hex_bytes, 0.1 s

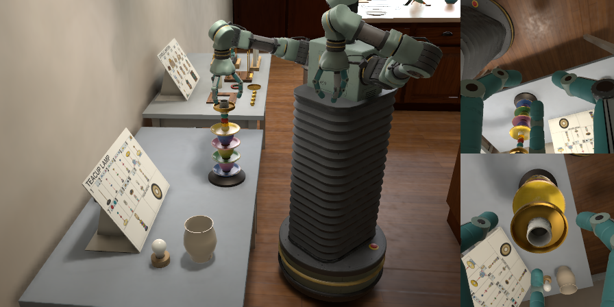R -43 594 1617, 0 100 0, 53 0 -85, 100, tips 0 -58 147, 50 29 146, -50 28 146. L 313 505 1347, 0 100 0, 6 0 -100, 41, tips 0 28 146, 25 -15 146, -25 -15 146. Base. Camera 1704, -1 47 89, 100 3 0

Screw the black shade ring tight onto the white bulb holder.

84970F7C18127E96D74B3800800800800800800800800800800800800800800800B58800800800800800800800800800800800800
